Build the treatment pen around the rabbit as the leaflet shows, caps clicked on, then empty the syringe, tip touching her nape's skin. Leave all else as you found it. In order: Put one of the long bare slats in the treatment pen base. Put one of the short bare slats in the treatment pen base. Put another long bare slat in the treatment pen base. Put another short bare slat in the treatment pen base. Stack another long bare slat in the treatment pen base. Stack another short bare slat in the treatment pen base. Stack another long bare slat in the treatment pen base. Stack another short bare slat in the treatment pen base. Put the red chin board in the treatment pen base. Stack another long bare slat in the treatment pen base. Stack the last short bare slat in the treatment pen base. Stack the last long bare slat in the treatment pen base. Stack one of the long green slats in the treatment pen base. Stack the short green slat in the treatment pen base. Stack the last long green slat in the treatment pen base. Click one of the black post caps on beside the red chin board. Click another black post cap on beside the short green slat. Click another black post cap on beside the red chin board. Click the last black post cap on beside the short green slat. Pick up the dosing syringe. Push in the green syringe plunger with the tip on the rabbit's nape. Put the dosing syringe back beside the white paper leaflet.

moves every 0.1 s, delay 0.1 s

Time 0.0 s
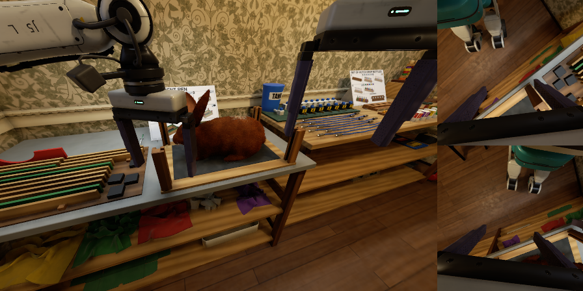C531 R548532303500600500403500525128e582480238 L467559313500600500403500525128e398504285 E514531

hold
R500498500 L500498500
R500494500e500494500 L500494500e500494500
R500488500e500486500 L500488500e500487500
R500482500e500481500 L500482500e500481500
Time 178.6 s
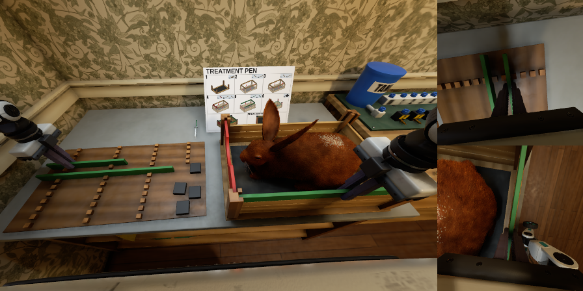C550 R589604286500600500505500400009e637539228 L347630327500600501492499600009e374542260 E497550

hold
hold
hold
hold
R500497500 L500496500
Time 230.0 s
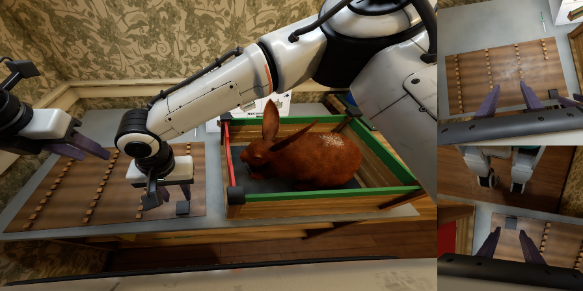C550 R468611285500600500400500492051e537514295 L415581304499596529600500505054e363529233 E497550

R499532500e492517502
R500526500e495516502
R500517500e500516503
R500507500e501509502
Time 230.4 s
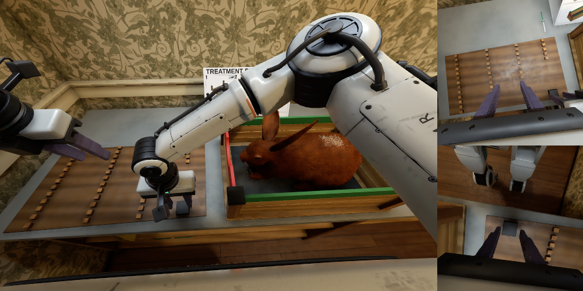C550 R468625285500600500400500492051e533521296 L415582304499596529600500505054e363529233 E497550

hold
hold
hold
R500506501
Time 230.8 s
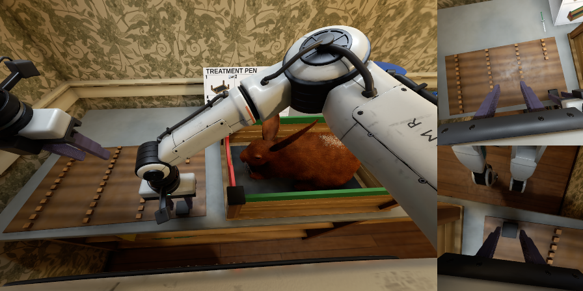C550 R468627285500600500400500492051e533523296 L415581304499596529600500505054e363529233 E497550

R500513501500499500500e500513502
R500515500e501520503
R500514501e501516502
R500508501e500509501
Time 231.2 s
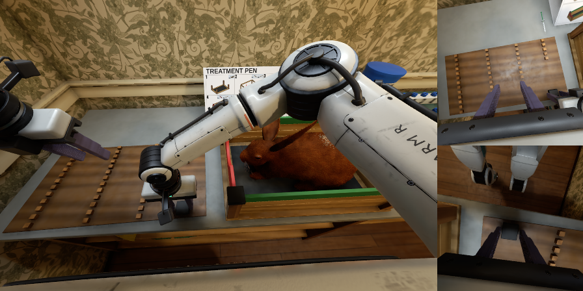C550 R468631285500600500400500491051e533528297 L415581304499596529600500505054e363529233 E497550

Re499502500
R500500500
hold
R500500500500500500460
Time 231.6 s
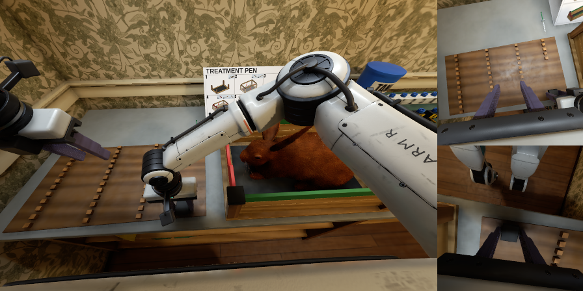C550 R468633285500600500400500491051e533530297 L415581304499596529600500505054e363529233 E497550

R500500501500500500460
R500500500500500500460
hold
hold
R500500500500500500490
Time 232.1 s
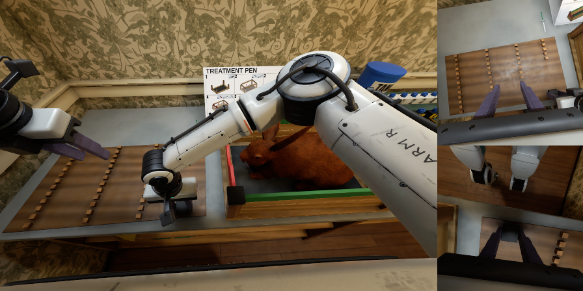C550 R468633285500600500400500491043e533530297 L415581304499596529600500505054e363529233 E497550

R500500500500500500490
R500500500500500500490
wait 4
R500490500 L500500500500500500470
R500479500
R500462501
R501448500
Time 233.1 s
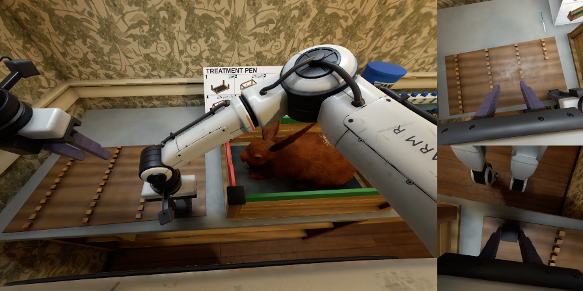C550 R468629286499600501400499491043e534527297 L415581304499596529600500505054e363529233 E497550

R501439500e512467497
R501437500e509465494
R505437502
R511439506
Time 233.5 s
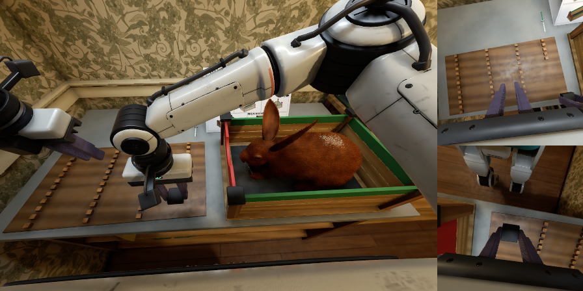C550 R468603286499600501400499491043e539514296 L415581304499596529600500505024e363529233 E497550

R523445513
R534452519499501499500
R542461524e544484496
R547467527
